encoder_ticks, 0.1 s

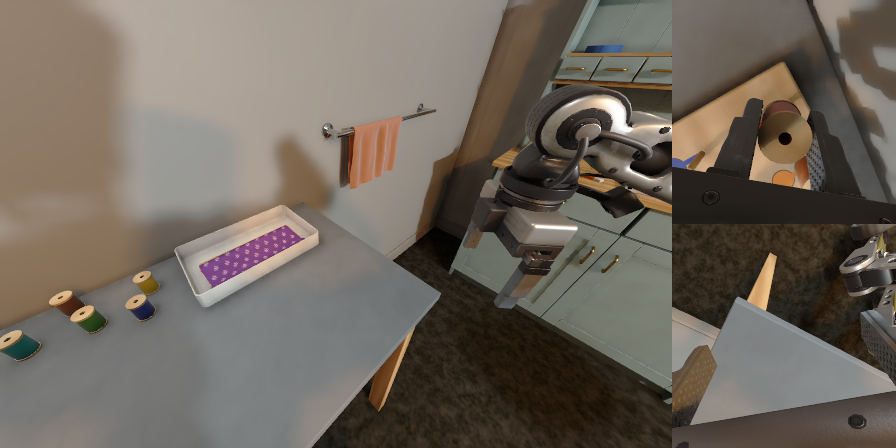R joints 83 70 -64 127 -80 107 -19, 330 -275 162, 0 0 -100, -97 23 0, 108. L joints 101 94 -103 39 -97 74 33, 203 825 75, 3 28 -96, 100 -7 1, 32. Torso joints 335. Base. Camera 126 -12 423, 79 -11 -60, -14 -99 0
2989,2846,1325,3493,1141,3268,1830,108,3198,3121,877,2495,942,2892,2418,32,335,0,0,2048

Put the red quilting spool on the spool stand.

2989,2846,1325,3492,1141,3268,1830,108,3190,3120,866,2493,958,2880,2419,28,335,0,0,2048
